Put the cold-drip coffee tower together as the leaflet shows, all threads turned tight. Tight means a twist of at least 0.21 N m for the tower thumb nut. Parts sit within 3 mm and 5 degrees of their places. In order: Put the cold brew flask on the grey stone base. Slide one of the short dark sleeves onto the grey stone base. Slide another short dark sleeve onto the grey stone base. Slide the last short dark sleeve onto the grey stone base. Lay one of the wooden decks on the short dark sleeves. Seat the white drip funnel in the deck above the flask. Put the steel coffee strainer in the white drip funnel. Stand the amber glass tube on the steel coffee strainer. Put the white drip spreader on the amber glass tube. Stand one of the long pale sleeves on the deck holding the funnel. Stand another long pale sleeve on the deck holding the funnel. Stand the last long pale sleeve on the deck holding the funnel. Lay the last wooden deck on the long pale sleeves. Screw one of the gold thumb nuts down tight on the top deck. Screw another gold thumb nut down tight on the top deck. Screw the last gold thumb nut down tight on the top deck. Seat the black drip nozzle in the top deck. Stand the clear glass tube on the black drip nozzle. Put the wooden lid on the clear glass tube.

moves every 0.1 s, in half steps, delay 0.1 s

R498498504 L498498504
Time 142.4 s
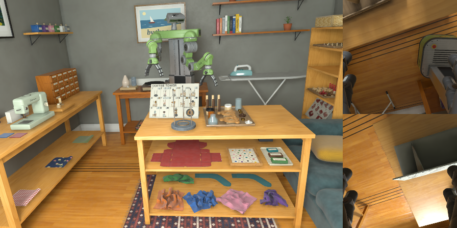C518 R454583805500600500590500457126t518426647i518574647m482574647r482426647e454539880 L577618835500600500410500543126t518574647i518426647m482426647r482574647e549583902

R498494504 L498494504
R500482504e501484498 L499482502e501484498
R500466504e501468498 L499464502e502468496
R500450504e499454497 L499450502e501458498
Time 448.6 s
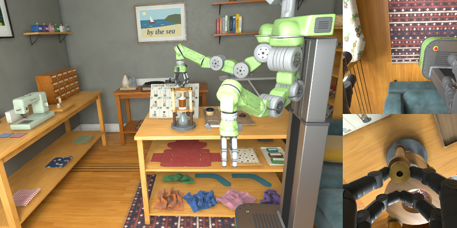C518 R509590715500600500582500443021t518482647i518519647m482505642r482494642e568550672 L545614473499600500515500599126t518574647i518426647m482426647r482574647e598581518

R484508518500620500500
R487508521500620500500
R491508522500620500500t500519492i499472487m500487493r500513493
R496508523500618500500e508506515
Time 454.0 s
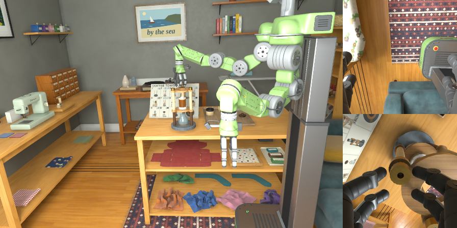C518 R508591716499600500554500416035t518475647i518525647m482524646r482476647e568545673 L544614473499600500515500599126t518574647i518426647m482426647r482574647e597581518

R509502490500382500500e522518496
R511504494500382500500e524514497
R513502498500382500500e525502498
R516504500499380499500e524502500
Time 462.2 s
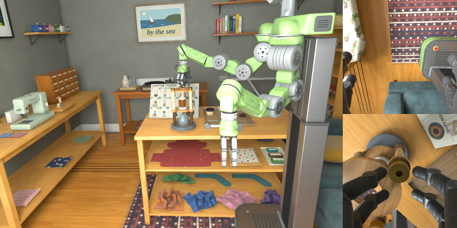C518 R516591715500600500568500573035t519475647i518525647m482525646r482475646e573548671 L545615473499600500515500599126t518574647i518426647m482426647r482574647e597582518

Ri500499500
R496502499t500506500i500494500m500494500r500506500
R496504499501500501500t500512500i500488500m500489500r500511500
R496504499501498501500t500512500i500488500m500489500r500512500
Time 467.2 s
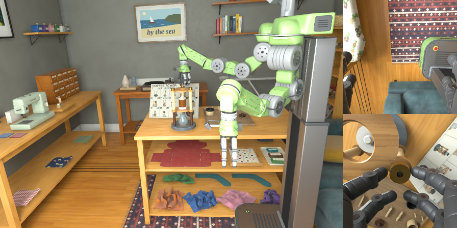C518 R516591721499600500446499584034t519475646i518524646m482515644r482485644e572553675 L544614473499600500515500599126t518574647i518426647m482426647r482574647e597581518

R478504510500376500500t500501500r500495501
R475504504500376500500m500503501r500497501
R475502502501374501500m500502501
R476502497501376501500e500486503
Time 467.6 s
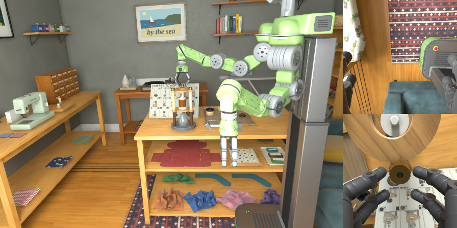C518 R513592723500600499401500511035t519475646i518526646m482524646r482476646e570546676 L544614473499600500515500599126t518574647i518426647m482426647r482574647e597581518

R477500493501376501500e500492500
R478502489500376500500e500496500
R482502487500376500500e503500497
R485504484500376500500e505506494
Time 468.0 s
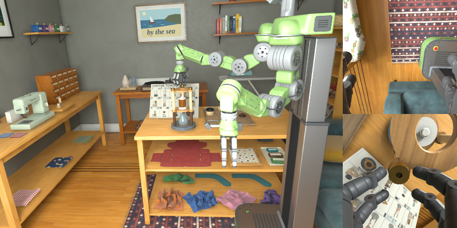C518 R509591721500600499428499430035t519475646i518525646m482525647r482475647e567543676 L544614473499600500515500599126t518574647i518426647m482426647r482574647e597581518

R489502482501374501500e508506491
R493502481500374500500e512508489
R497504482501376499500e515510489
R500504482500376500500e516510491
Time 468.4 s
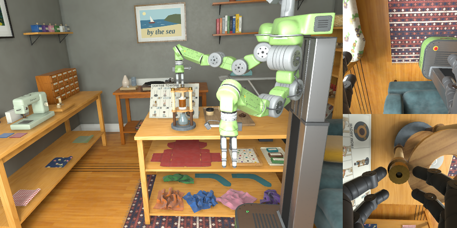C518 R508591718500600499509499400035t519475646i518525646m482525647r482475647e567545674 L544614473499600500515500599126t518574647i518426647m482426647r482574647e597581518

R506502484500374500500e522508490
R509502487500374500500e524508491
R511502491501376499500e525510493
R514504494501376499500e524506494 Le512498508
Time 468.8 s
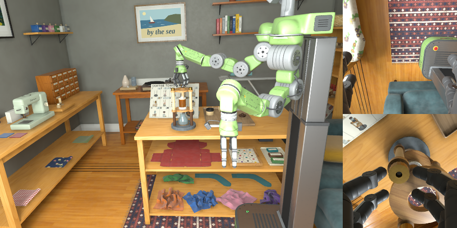C518 R510591715500600500583500444035t519475646i518525646m482525647r482475647e569546672 L544614473499600500515500599126t518574647i518426647m482426647r482574647e598581518

R514504496500376500500e527504497 Le512500508
R514504502499374499500e526504501
R513504506499374499500e523504504
R512502511500376500500e522502506
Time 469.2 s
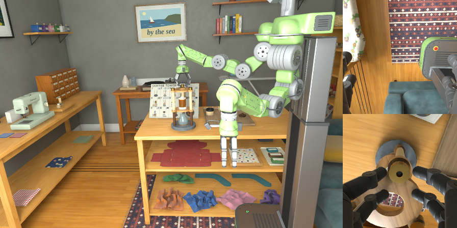C518 R513592714500600500596500528035t519475646i518525646m482525647r482475647e572548670 L544614473499600500515500599126t518574647i518426647m482426647r482574647e597581518

R508502509500406500500
R500502506501454499500
R494502500501488499500
hold
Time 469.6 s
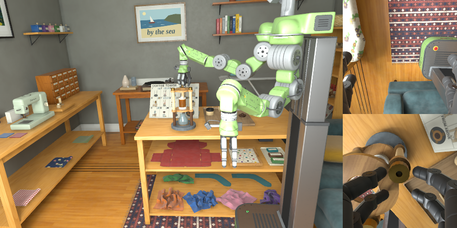C518 R516591716500600500560500580035t519475646i518525646m482525647r482475647e574548671 L545614473499600500515500599126t518574647i518426647m482426647r482574647e597581518

hold
R496502499500500500500t500506500i500494500m500494500r500506500
Rt500511500i500489500m500488500r500512500
Rt500512500i500488500m500488500r500512500
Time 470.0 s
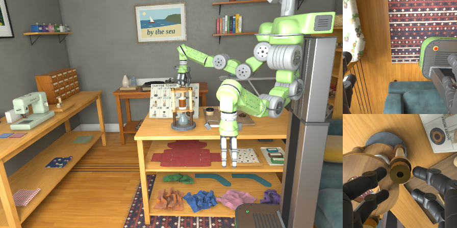C518 R516591715500600501559499581033t519476646i518525646m482524647r482476647e573548671 L544614473499600500515500599126t518574647i518426647m482426647r482574647e597581518

R496504499500498500500t500503499i500495498m500495498r500505498
R496504499t500516492i500475488m500479489r500521489
R496504499500502500500t500527484i500459475m500466477r500534477
R491502498500534500500t500532481i500455470m500464474r500536474
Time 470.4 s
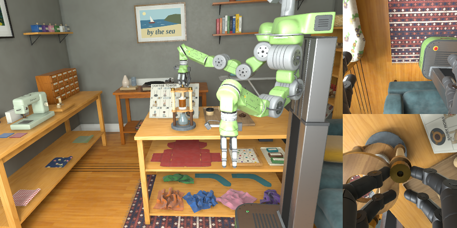C518 R516591715500600501558500581022t519482646i518520647m482511644r482489644e574548671 L545614473499600500515500599126t518574647i518426647m482426647r482574647e597581518

R485502492500580500500i500455470m500470478r500530478
R481502491500612500500t500534480i500452468m500468477r500532477
R478502494500622500500
R477502496500624500500
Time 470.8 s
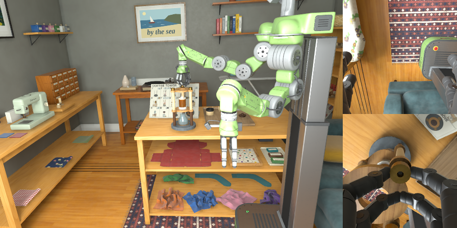C518 R514592714500600500589500546020t519483646i518519646m482505640r482495640e572550671 L544614473499600500515500599126t518574647i518426647m482426647r482574647e597581518

R477502501500624500500
R478502504500626500500
R479502508500626500500
R482502511500624500500
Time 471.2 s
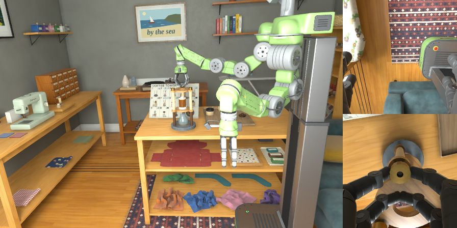C518 R510592714500600500592500461020t519483646i518519646m482505641r482496641e568554672 L544614473499600500515500599126t518574647i518426647m482426647r482574647e597581518

R484502515500624500500
R488502516500624500500
R493502517500626500500
R495502517500624500500
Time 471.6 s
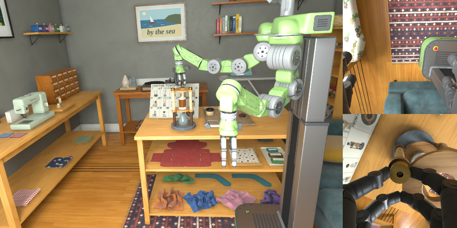C518 R508592717500600500529500404020t519483646i518518646m482505641r482496641e565555675 L544614473499600500515500599126t518574647i518426647m482426647r482574647e597581518

R498502517501624499500
R502502515501626499500
R505502512500626500500
R508502509499626501500
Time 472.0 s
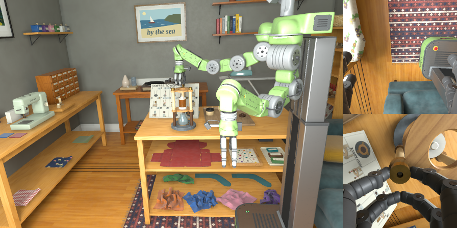C518 R509592721500600500445500417020t519483646i518519646m482505641r482496641e564557677 L544614473499600500515500599126t518574647i518426647m482426647r482574647e597581518

R509502508499624499500
R510502504499622499500
R511502499500622500500
R511502494500624500500
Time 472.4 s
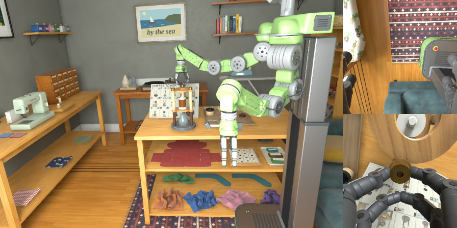C518 R512592723500600500401500490020t519483646i518519646m482505641r482496641e566557678 L544614473499600500515500599126t518574647i518426647m482426647r482574647e597581518

R511502491499624499500
R509502487497624500500
R506502484500624500500
R503502481500624500500
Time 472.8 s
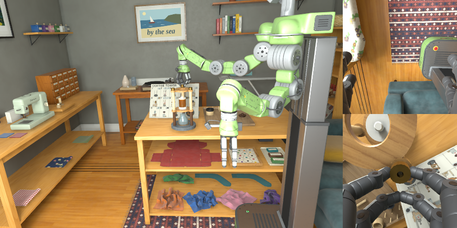C518 R516592722500600500429500570020t519483646i518519646m482505641r482496641e570558677 L545614473499600500515500599126t518574647i518426647m482426647r482574647e597581518

R499502480500624500500
R495502485500594500500
R494502492499546499500
R494502498499512499500
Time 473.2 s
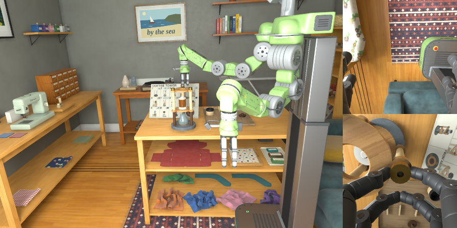C518 R517592718500600501502499600020t519483646i518519646m482505641r482496641e571558674 L545614473499600500515500599126t518574647i518426647m482426647r482574647e597581518

hold
Rt499532482i500454470m500469479r500531479
Rt500517493i500475489m500484491r500516491
Rt501500500i500499500m500499500r500501500
R494502500t501499500i500501500m500501500r500499500
Rt500498500i500501500m500501500r500499500
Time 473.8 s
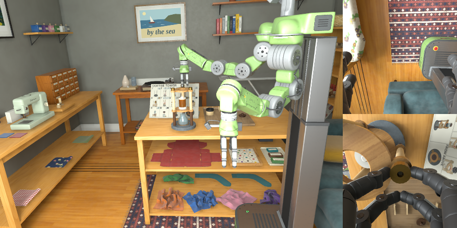C518 R517592718500600500507500600023t519482646i518521646m482506642r482494642e571558674 L544614473499600500515500599126t518574647i518426647m482426647r482574647e597581518

R493504505500470500500t500498499i500501499m500501499r500499499
R492504512500426500500t500497499i500502499m500502499r500498499
R491504516500394500500t500495500i500504500m500511502r500489502
R487502518500384500500i500505500m500514504r500486504
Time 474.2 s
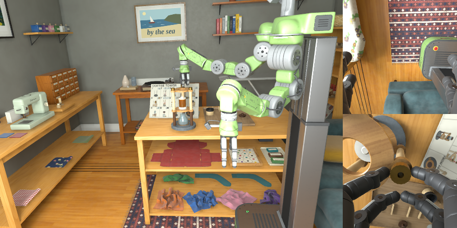C518 R516592719500600500475500597029t519479645i518523646m482508641r482492641e571556674 L544614473499600500515500599126t518574647i518426647m482426647r482574647e597581518

R484502515500382500500t499498501i500502500m500513504r500486504
R481502512500382500500t499499501m500509503r500491503
R479504508500382500500i500499501r500495502
R478504504500384500500m500503501r500497501
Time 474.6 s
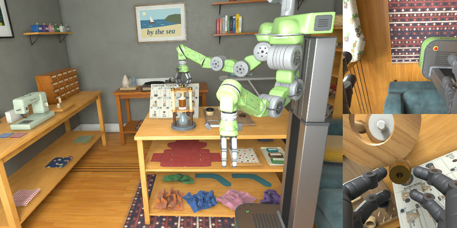C518 R514592722500600500411500545035t518475646i518526646m482523646r482477646e570551676 L545614473499600500515500599126t518574647i518426647m482426647r482574647e597581518

R477502501501382501500
R477502499500382503500i500499500
R477502496500382500500
R478502491500384500500e500492500
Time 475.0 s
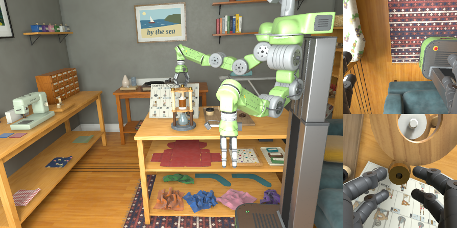C518 R511592722500600500407500464035t518475647i518525647m482524646r482475646e569545676 L544614473499600500515500599126t518574647i518426647m482426647r482574647e597581518

R481502488500384500500e501506499
R484504485500382500500e504506496
R486502482500382500500e508504494
R490502481500382500500e511508491
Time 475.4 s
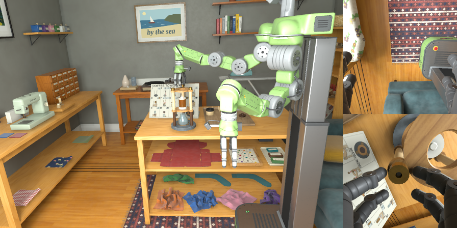C518 R508592720500600500464500407034t518475647i518525647m482524646r482475646e567544675 L544614473499600500515500599126t518574647i518426647m482426647r482574647e597581518

R496504483500382500500e515508492
R498502485500382500500e516506491
R503504484500382500500e519508490
R505502486500382500500e522508490 Le512498508
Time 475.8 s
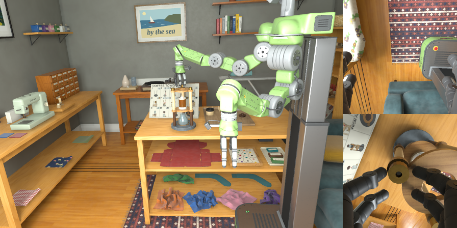C518 R508592716500600500545500411034t518475647i518525647m482524646r482475646e567545673 L545614473499600500515500599126t518574647i518426647m482426647r482574647e597581518

R509502487500382500500
R509502490500382500500e525510493
R511504494501382499500e524514494
R513504498501382499500e524510497
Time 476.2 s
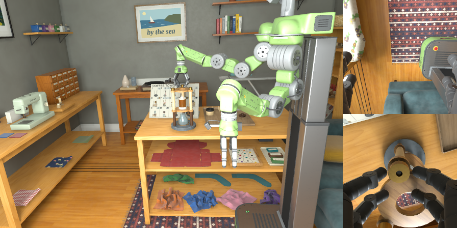C518 R511592714500600500596500474034t518475647i518525647m482525646r482475646e570547671 L544614473499600500515500599126t518574647i518426647m482426647r482574647e597581518

R514502502500382500500e524502500
R514504505500382500500e524504503
R510502509500382500500e519504506
R508502512501382499500
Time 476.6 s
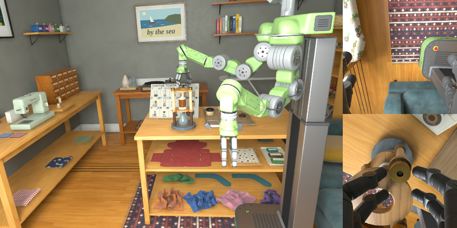C518 R515592714499600500584500554034t518475647i518525647m482524646r482475646e573549670 L545614473499600500515500599126t518574647i518426647m482426647r482574647e597581518

R505502510501410499500
R500504506499456499500
R497504500499488499500
hold
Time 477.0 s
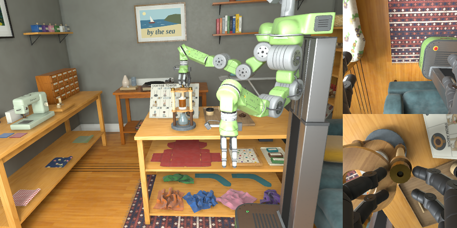C518 R516592716500600500547500588034t518475647i518525647m482524646r482475646e574547671 L545614473499600500515500599126t518574647i518426647m482426647r482574647e597581518

Rt500501500i500499500
Rt500506500i500493500m500495500r500506500
Rt500512500i500488500m500489500r500511500
R496502502503500500500t500511500i500488500m500489500r500512500
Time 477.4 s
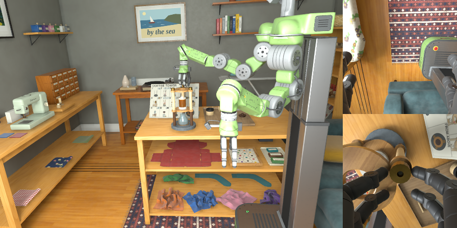C518 R516592716500600500547500588028t518478647i518522647m482523646r482478646e574547671 L544614473499600500515500599126t518574647i518426647m482426647r482574647e597581518

R494502500503498500500t500503498i500494497m500496498r500504498
Rt500516491i500474486m500480489r500520489
R496504499500502500500t500528483i500459474m500467478r500533478
R493500496500532500500t500532481i500455470m500465476r500535476
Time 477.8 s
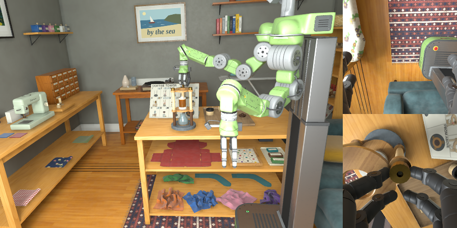C518 R516592716500600501546499589022t518482646i518519646m482507641r482493641e574547671 L544614473499600500515500599126t518574647i518426647m482426647r482574647e597581518

R487500491500578500500t500532481i500455470m500472481r500528481
R484500488500610500500t500534480i500453468m500470480r500530479
R480500490500620500500i500452468
R478500494500622500500
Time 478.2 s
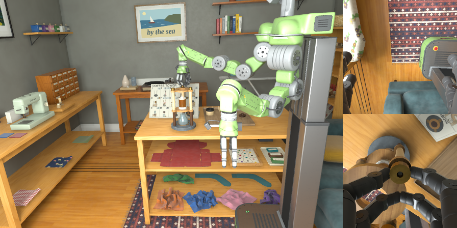C518 R514592714501600500586499550020t518483645i518519646m482505640r482495640e573550670 L544614473499600500515500599126t518574647i518426647m482426647r482574647e597581518

R479500497500622500500m500470479e495502509
R477500501501622501500e496492507
R478500504501622501500e496492510
R479500508500622500500e495496512
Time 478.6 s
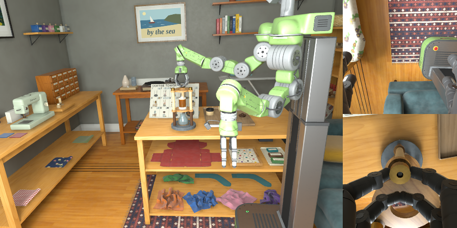C518 R510592714501600500594499467020t518483645i518519646m482505640r482495640e569551671 L544614473499600500515500599126t518574647i518426647m482426647r482574647e597581518

R482500511500622500500e497498513
R485500514500622500500
R488500516500622500500
R491500516501608499500
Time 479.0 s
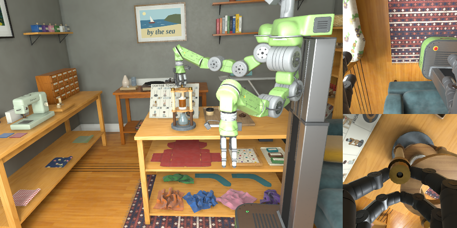C518 R508592717500600499536499407020t518482645i518518646m482505640r482495640e567551674 L544614473499600500515500599126t518574647i518426647m482426647r482574647e597581518

R495500512501588499500e506498511
R496500510500572500500
R498500509500564500500
R498500509500564500500
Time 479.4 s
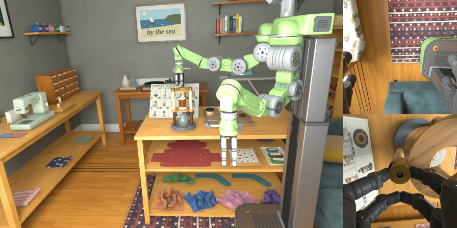C518 R508592720500600499476499403020t517483645i518518646m482505640r482495640e565551676 L544614473499600500515500599126t518574647i518426647m482426647r482574647e597581518

R499500507500564500500
R499500507500566500500e510502509
R500500506500566500500
R502500504500564500500
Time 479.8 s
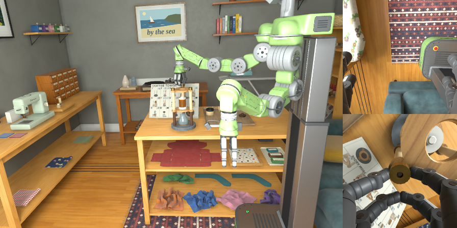C518 R509592721499600499436499423020t517483645i518518646m482505640r482495640e566553677 L544614473499600500515500599126t518574647i518426647m482426647r482574647e597581518

R502500504500564497500
R502500504499566499500
R503500503500566500500
R504500501500566500500t502534481i499453468
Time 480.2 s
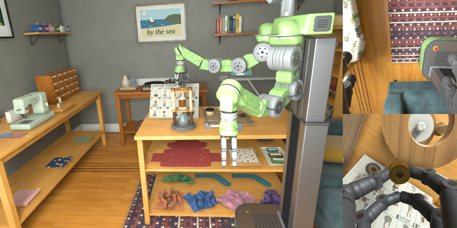C518 R510592723499600499408499460020t517483645i518518646m482505640r482495640e566554678 L544614473499600500515500599126t518574647i518426647m482426647r482574647e597581518

R504500501499566499500i499453468
R501500501499550499500i498452468
R497500500500526500500i498452468
Ri498452468
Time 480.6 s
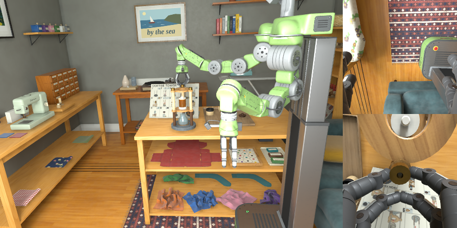C518 R512592723499600500400499496020t517483645i518518646m482505640r482495640e567557678 L544614473499600500515500599126t518574647i518426647m482426647r482574647e597581518

Ri498452468
Ri498452467e514460499
Ri498452467e514460499
Ri498452467e514460499
R493498502i498452467
Ri498452467
Ri497452467
Ri497452467
Ri497452467
R493498502t502525488i498463480m500478486r500523486
R493498502500502497500t500508497i499488496m500493497r500507497
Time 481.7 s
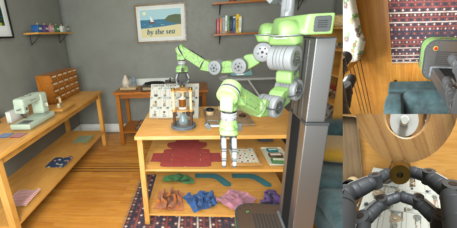C518 R512592723499600500400499497020t517482645i518518646m482505640r482495640e567557678 L544614473499600500515500599126t518574647i518426647m482426647r482574647e597581518

Rt500499500i500501500m500500501r500499500
Rt500499500i500501500m500501500
Rt500499499i500502499m500501499r500499499
Rt500499499m500502499r500499499
